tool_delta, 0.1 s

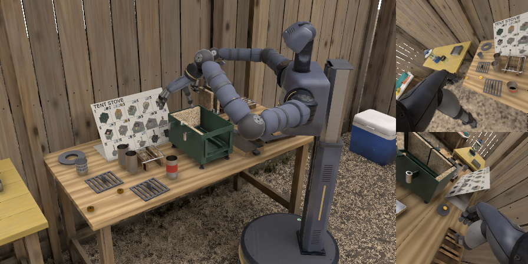R 19 899 2263, -1 100 -2, -80 -2 -60, 31, tips 15 24 124, 21 69 125, 4 70 125, -12 71 121, -28 72 109. L -79 662 1502, 0 100 0, 100 0 -7, 96, tips 15 12 123, 21 -106 124, 4 -106 125, -13 -107 122, -28 -104 102. Base. Camera 1836, 0 46 89, 100 -1 0

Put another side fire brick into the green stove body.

R467456505501500501501t500500500i500500500m500500500r500499500l500500500 L500500500 B500500500
